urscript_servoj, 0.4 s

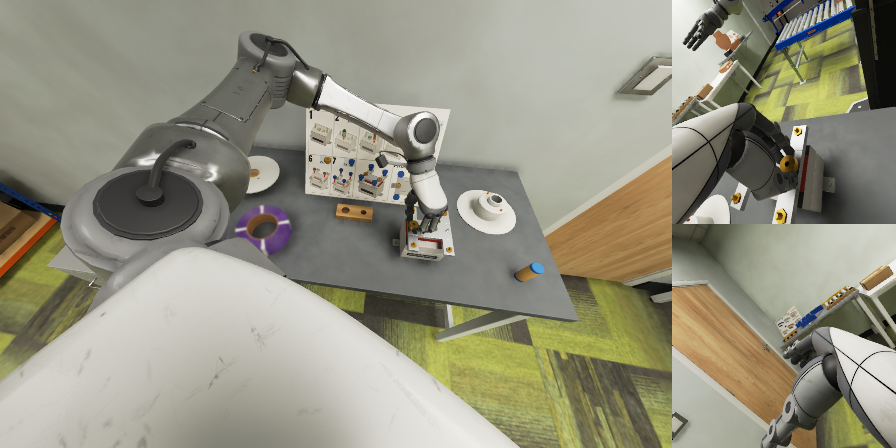R joints 165 91 112 140 -61 -88 -116, 378 -479 326, 94 30 -17, 31 -95 6, 104, tips 9 -10 133, 25 112 135, 7 113 135, -11 113 131. L joints 75 54 -92 96 -53 51 101, 500 81 117, 0 -1 -100, 43 90 -1, 19, tips 15 -31 134, 26 -67 136, 7 -65 136, -11 -43 71. Torso joints 784. Base. Head 38 57. Camera 109 42 619, 43 34 -84, 62 -79 0
servoj([2.8791, 1.5837, 1.9634, 2.4400, -1.0623, -1.5445, -2.0213]) # right
rq_move(0) # right
set_thumb([0.009, -0.010, 0.133]) # right
set_index([0.025, 0.112, 0.135]) # right
set_middle([0.007, 0.113, 0.135]) # right
set_ring([-0.011, 0.113, 0.131]) # right
servoj([1.3128, 0.9443, -1.5978, 1.6822, -0.9276, 0.8958, 1.7595]) # left
rq_move(208) # left
set_thumb([0.015, -0.031, 0.134]) # left
set_index([0.026, -0.067, 0.136]) # left
set_middle([0.007, -0.065, 0.136]) # left
set_ring([-0.011, -0.043, 0.071]) # left
set_torso([0.784])
set_base([0.000, 0.000, 0.0000])
set_head([0.6642, 0.9869])

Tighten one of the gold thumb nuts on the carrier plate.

servoj([2.8788, 1.5832, 1.9615, 2.4399, -1.0645, -1.5464, -2.0197]) # right
servoj([1.3719, 0.7360, -1.5926, 1.4495, -0.9360, 1.4102, 1.1336]) # left
rq_move(253) # left
set_thumb([0.018, -0.057, 0.127]) # left
set_index([0.024, -0.055, 0.132]) # left
set_middle([0.006, -0.054, 0.131]) # left
set_ring([-0.011, -0.044, 0.066]) # left
set_base([0.000, 0.000, 0.0003])
set_head([0.6623, 0.9869])
